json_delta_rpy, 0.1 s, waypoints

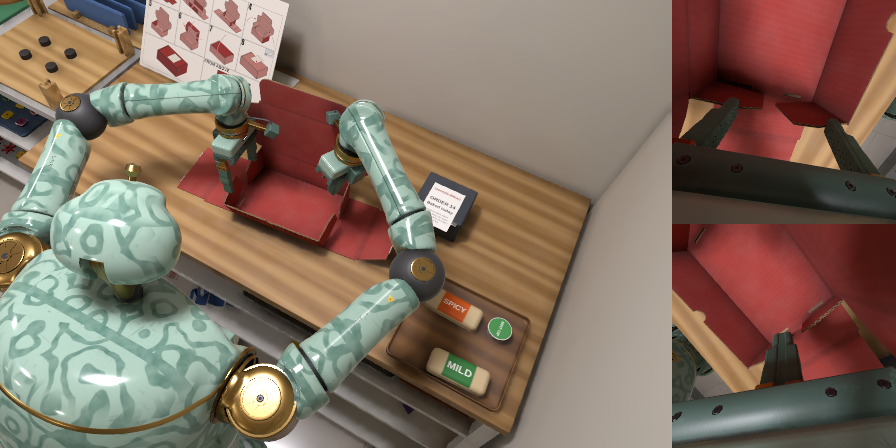R 600 -120 949, -5 20 -98, 91 -39 -13, 0. L 567 101 908, -8 -7 -99, -99 -8 8, 100. Base. Camera -15 -395 1821, 51 22 -83, 46 -89 5

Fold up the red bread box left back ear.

{"right": {"position": {"x": 12.7, "y": -73.8, "z": 5.7}, "rotation": {"roll": 0.5, "pitch": 6.7, "yaw": -24.0}}, "left": {"position": {"x": 1.5, "y": 1.2, "z": -10.3}, "rotation": {"roll": 0.1, "pitch": 0.1, "yaw": -0.1}}, "base": {"forward": -0.1, "left": 0.0, "turn_left": 0.0}}
